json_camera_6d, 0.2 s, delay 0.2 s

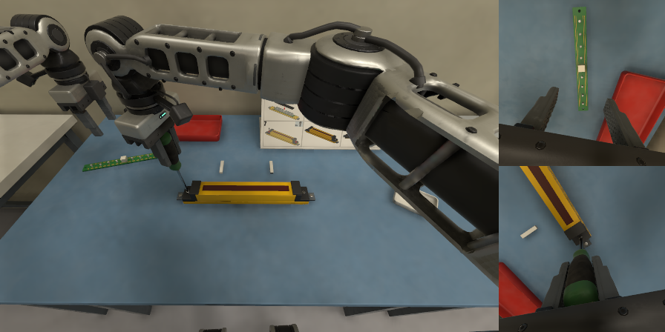R -172 -25 417, 0 66 75, -33 71 -62, 29. L -401 -118 527, 0 66 75, 0 -75 66, 63. Base. Head -2 49. Camera 470, 0 -66 -75
{"right": {"position": [-0.172, -0.025, 0.417], "rotation": [0.945, 0.244, -0.217, -0.327, 0.714, -0.620], "gripper": 0.029}, "left": {"position": [-0.401, -0.118, 0.527], "rotation": [-1.000, -0.003, 0.002, 0.004, -0.753, 0.658], "gripper": 0.063}, "base": [0.000, 0.000, 0.000], "head": [-0.042, 0.850]}

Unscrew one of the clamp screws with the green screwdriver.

{"right": {"position": [-0.171, -0.023, 0.417], "rotation": [0.825, -0.424, 0.373, 0.565, 0.618, -0.547], "gripper": 0.019}, "left": {"position": [-0.401, -0.118, 0.527], "rotation": [-1.000, -0.003, 0.002, 0.004, -0.753, 0.658], "gripper": 0.063}, "base": [0.000, 0.000, 0.000], "head": [-0.042, 0.849]}
